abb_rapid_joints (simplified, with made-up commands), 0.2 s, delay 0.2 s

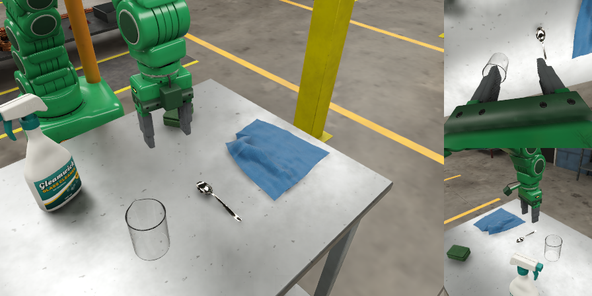R joints -13 9 0 18 0 27 12, 653 141 214, 0 0 -100, -1 100 0, 64. Camera 1151 -48 618, -65 40 -64, 53 85 1
MoveAbsJ [-13.1,9.2,-0.1,17.5,0.1,27.4,12.4], v10, fine, tool0;
g_MoveTo 64.3;

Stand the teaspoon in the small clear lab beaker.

MoveAbsJ [-15.1,11.5,-0.7,17.2,0.8,24.3,10.7], v300, fine, tool0;
g_MoveTo 36.3;
